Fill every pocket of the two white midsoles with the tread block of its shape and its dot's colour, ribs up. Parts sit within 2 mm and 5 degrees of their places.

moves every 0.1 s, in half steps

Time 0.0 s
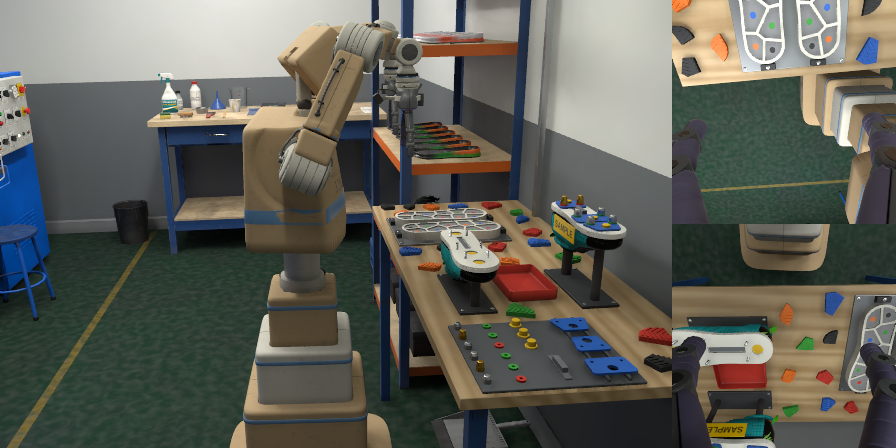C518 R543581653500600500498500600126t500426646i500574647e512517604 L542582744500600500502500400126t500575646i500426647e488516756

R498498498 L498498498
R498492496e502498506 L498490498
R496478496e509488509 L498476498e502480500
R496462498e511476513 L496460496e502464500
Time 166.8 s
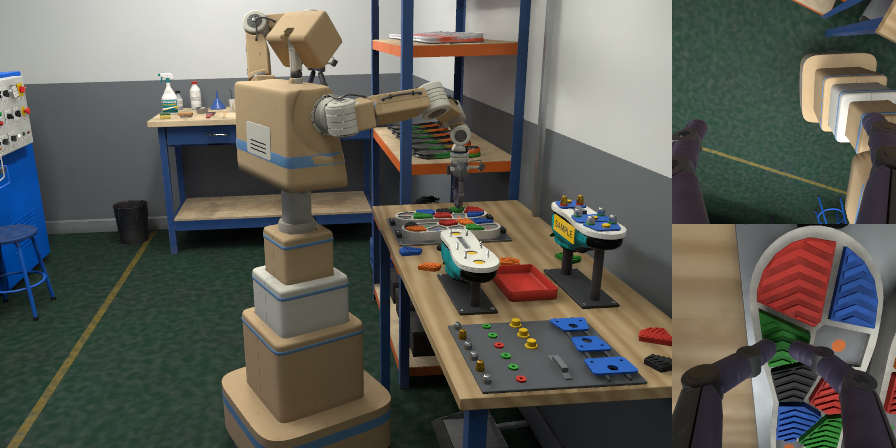C518 R599652766500600500504500400010t500485645i500511645e568561725 L479571868500600500549500413126t500575646i500426647e425505853

R502510496i500504502
R498512496t500499501i500504502
R494514494
R496516494t500501500i500497500
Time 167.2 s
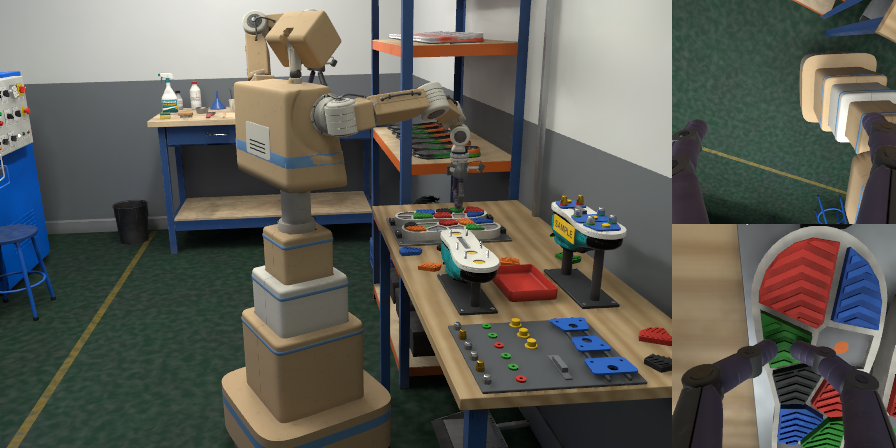C518 R599653766500600500504500400010t500487645i500513645e568561725 L479571868500600500549500413126t500575646i500426647e426505853

R498520494t500504499i500492498
hold
R497520492t500504499i500493498
Ri500497499
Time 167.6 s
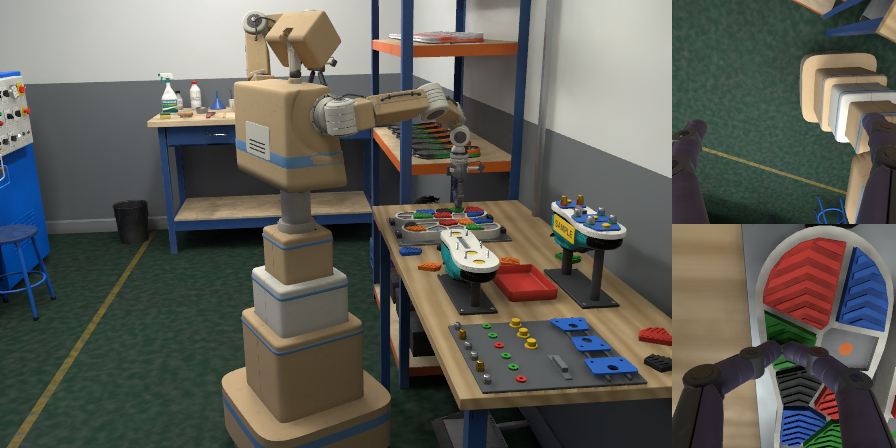C518 R599653767500600501504501400000t500490643i500506643e568562725 L479571868500600500549500413126t500575646i500426647e426505853

Rt500500502i500501501
R497514486t500499502i500503501
R497502486t500493503i500509503
R497490484t500484503i500519503
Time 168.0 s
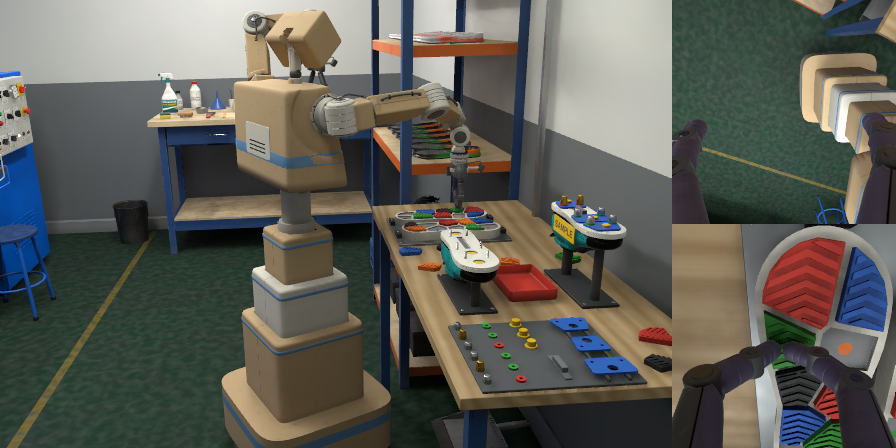C518 R599653767500600501504501400004t500488644i500508644e568561725 L479571868500600500549500413126t500575646i500426647e426505853

R492482471t500480502i500523502
R485478455498502500500t500483501i500519501
R476482426500504500500
R470490400500506500500
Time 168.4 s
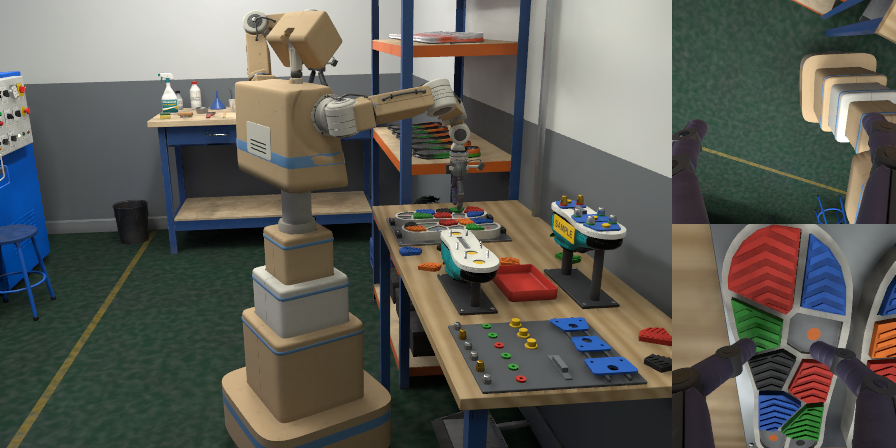C518 R597650760500600500503500400045t500468646i500530646e572557713 L479571868500600500549500413126t500575646i500426647e425505853

R467496384500508502500
R465496378500510502500
R463498378500510502500e495490386
R463498380498508502500
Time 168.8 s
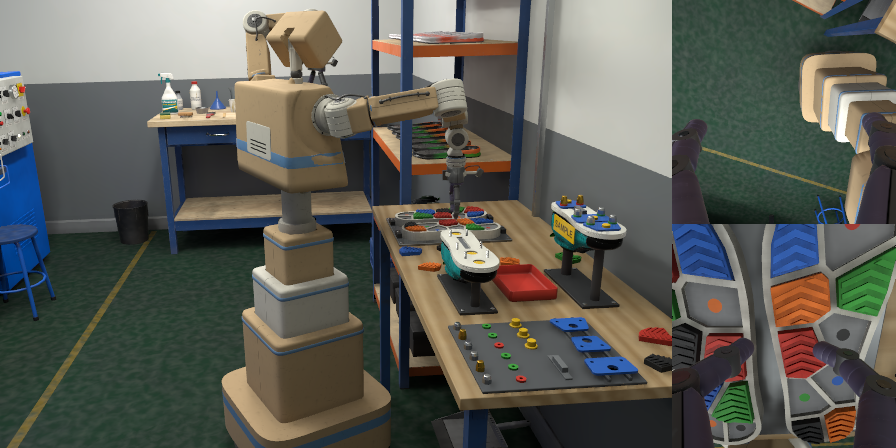C518 R589649732500600501495501400049t500466646i500532646e574554686 L479571868500600500549500413126t500575646i500426647e425505854

R463498378498510502500
R465500380498510500500
R465502382500508500500
R468510392500508502500
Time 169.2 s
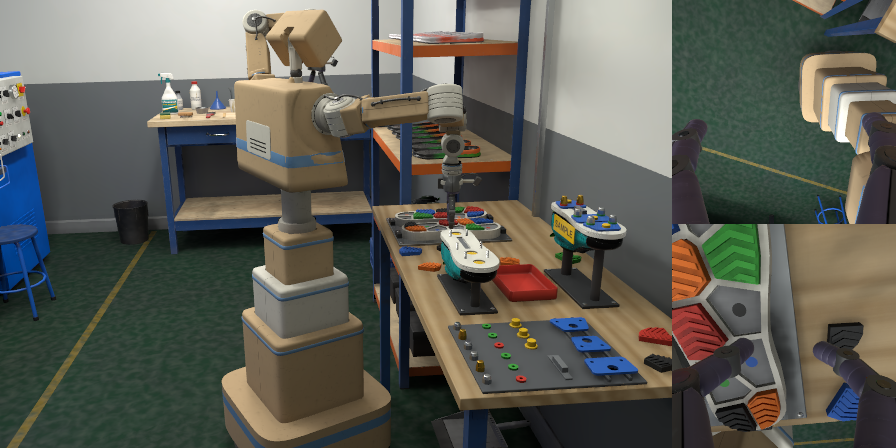C518 R582650706500600501489501401049t500466646i500532646e567556660 L479571868500600500549500413126t500575646i500426647e425505854

R473522410498506502500
R481532435
R487534465
R495530486
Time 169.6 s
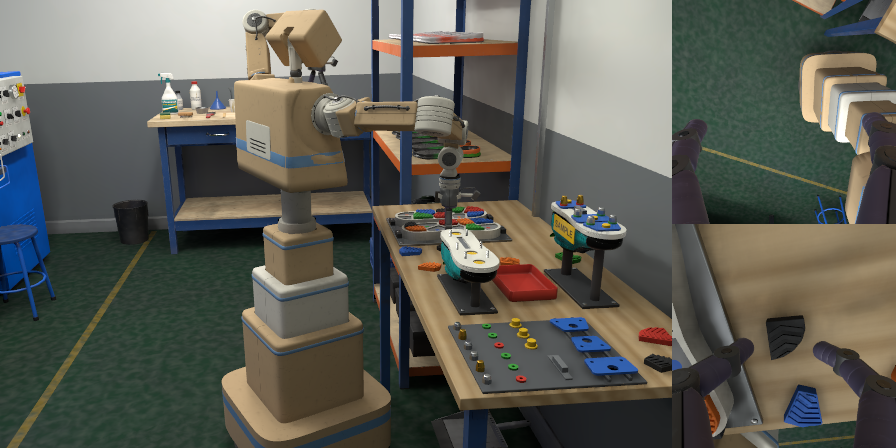C518 R578655692499600501486500401049t500466646i500532646e559562648 L480571867500600500549500413126t500575646i500426647e426505854

R498518498
hold
hold
hold
hold
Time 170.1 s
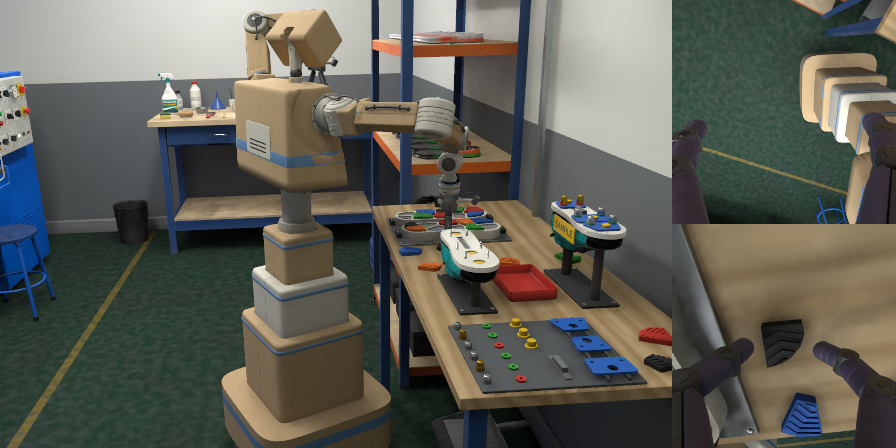C518 R578659691499600500486500401049t500466646i500532646e560563648 L480571867500600500549500413126t500575646i500426647e426505854

hold
R498496504
hold
hold
hold
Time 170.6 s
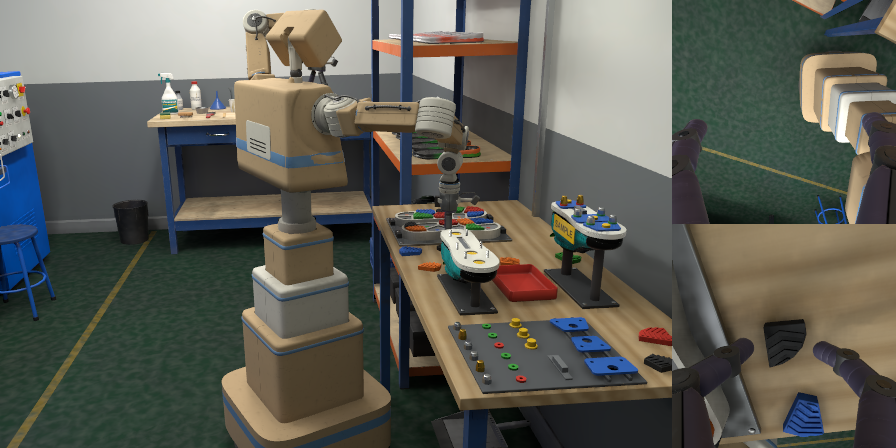C518 R578659691499600500486500401049t500466646i500532646e560563649 L480571868500600500549500413126t500575646i500426647e426505854

R496508500500504498500t500505500i500495500e502512500
R496516500500506498500e504518500
R496516498t500505500i500495500e502514504
R498514500t500505500i500495500e502510504
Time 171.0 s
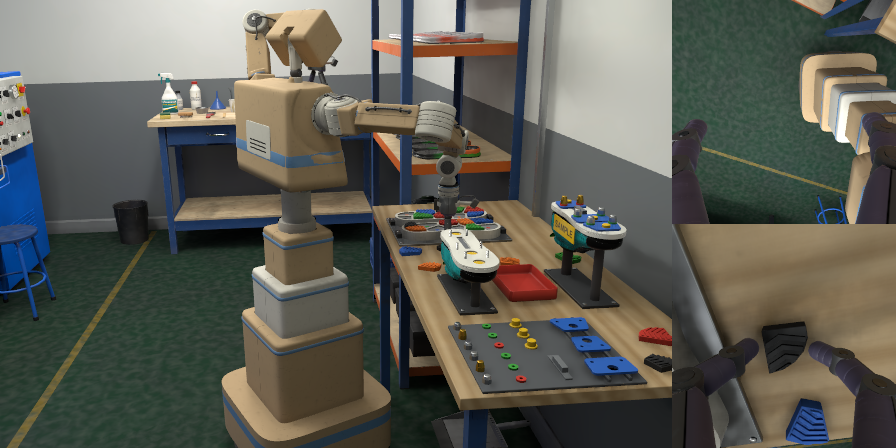C518 R578662691500600500483500401040t500471646i500528646e560565649 L480571867500600500549500413126t500575646i500426647e426505854

Rt500505500i500495500
R498500500t500505500i500495500
Rt500501500i500499500
Rt500504498i500494498
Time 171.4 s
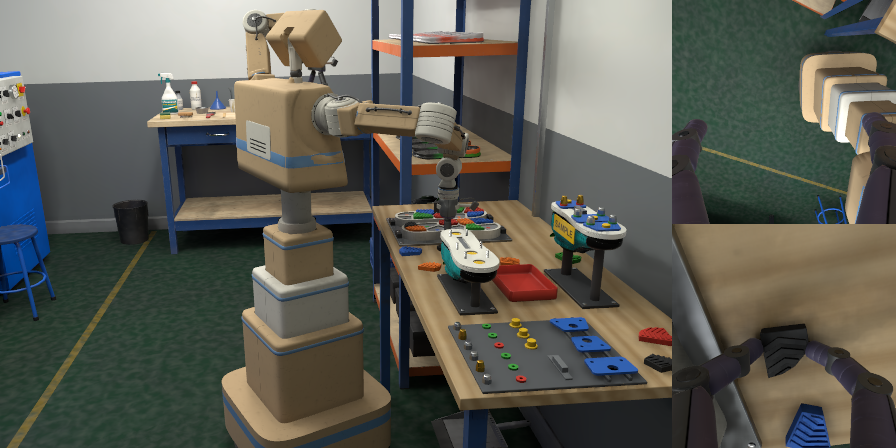C518 R578663691500600500484500401034t500475646i500525647e560566649 L480571868500600500549500413126t500575646i500426647e426505854

Rt500507498i500489497
Rt500509497i500487496
hold
Ri500487496
Rt500509498
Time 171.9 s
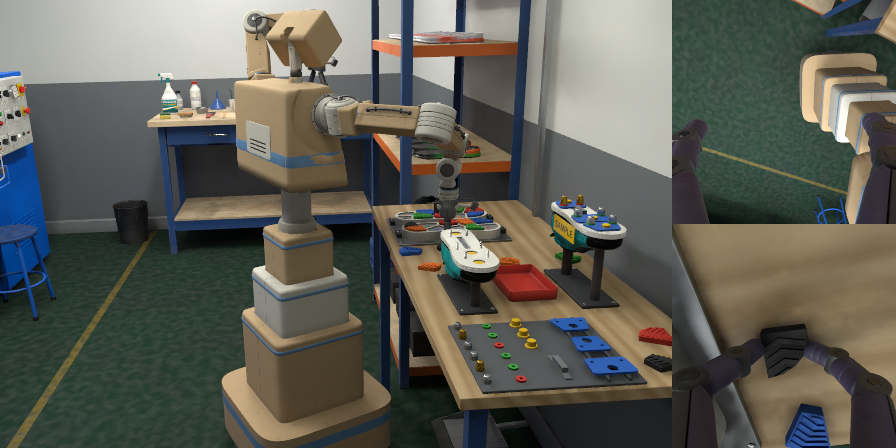C518 R578663691500600500484500401031t500476645i500524646e560566649 L480571868500600500549500413126t500575646i500426647e426505854

hold
hold
R498476502
R494454506
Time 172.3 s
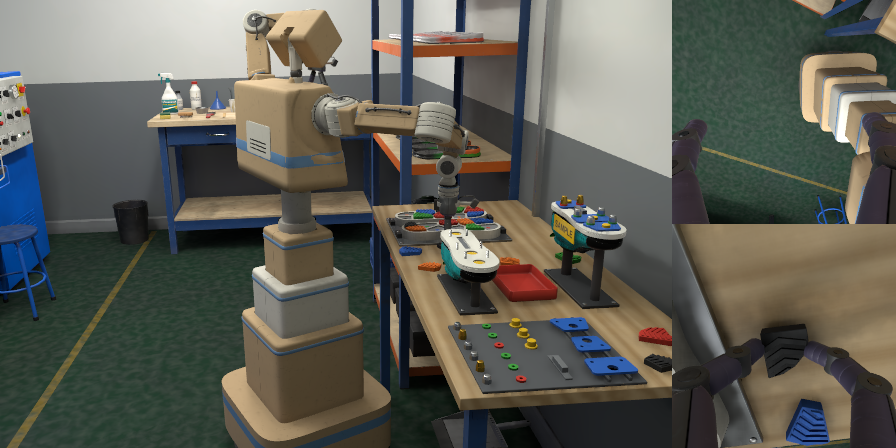C518 R578661692500600500483500401031t500476646i500524646e560565648 L480571867500600500549500413126t500575646i500426647e426505854

R486442529500502500500
R476442556
R466456581500504502500
R457474598500504502500
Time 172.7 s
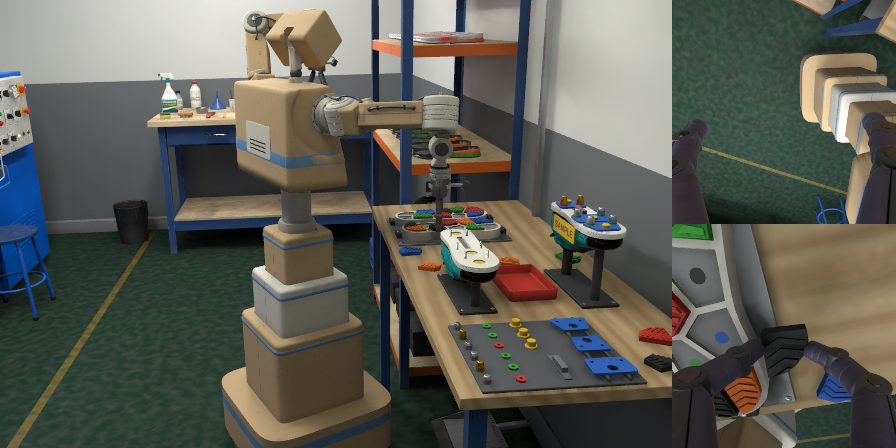C518 R572650705500600500481501402031t500476646i500524646e564561655 L480571867500600500549500413126t500575646i500426647e426505854

R456488602498504500500
R456494606500504500500e545484613
R454496608502504500500e534486624
R454498604502506502500e521490621
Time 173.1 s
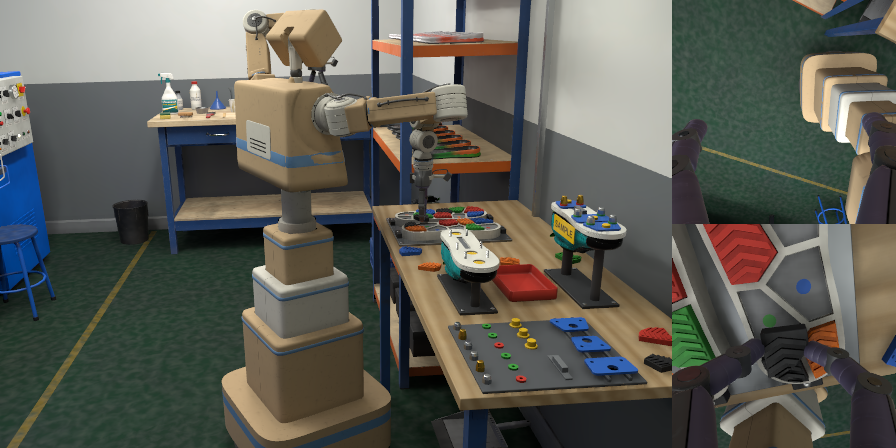C518 R563649728501600500479500402031t500476646i500524646e574557679 L480571868500600500549500413126t500575646i500426647e426505854

R455500600e509484620
R461500591500504500500e500484610
R468502575
R474506560
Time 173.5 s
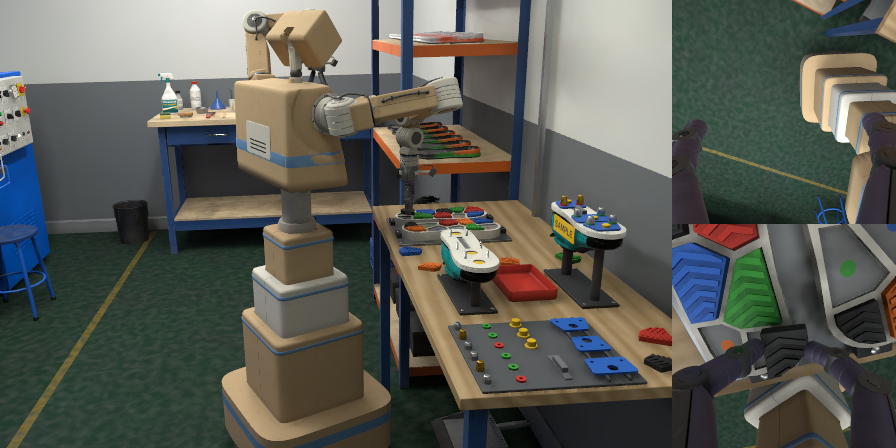C518 R555650747500600499476499403031t500476646i500524646e574555703 L479571868500600500549500413126t500575646i500426647e425505854

R483514535
R493518513
R498512502
hold
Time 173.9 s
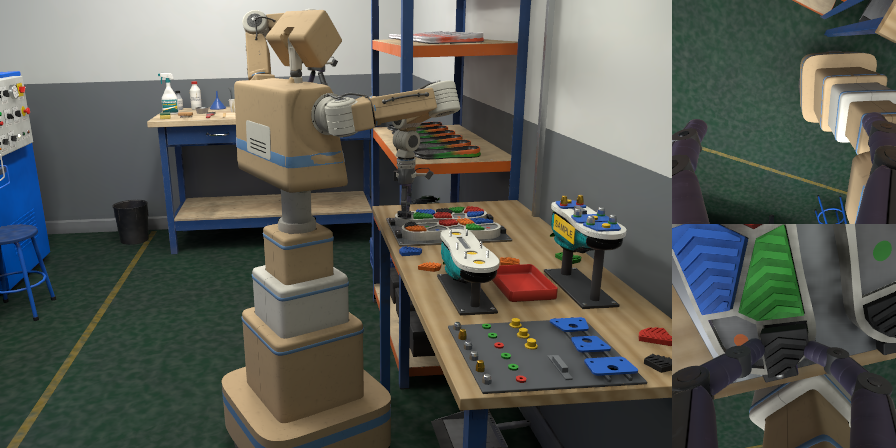C518 R553653751500600499476500403031t500476646i500524646e573558709 L479571868500600500549500413126t500575646i500426647e425505854

R498498498502500500500
hold
R498500496
R500504496500500502500
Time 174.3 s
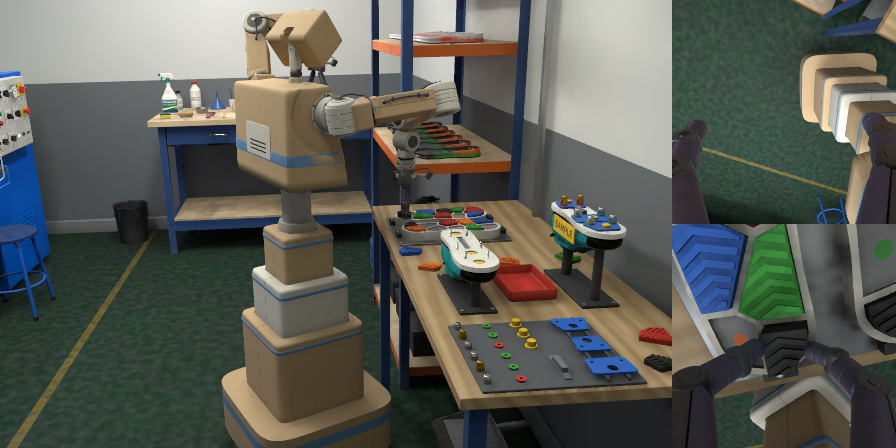C518 R553654751500600500476500403031t500476646i500524646e573558709 L479571868500600500549500413126t500575646i500426647e425505854

R500508498
R500504498502502502500
hold
hold
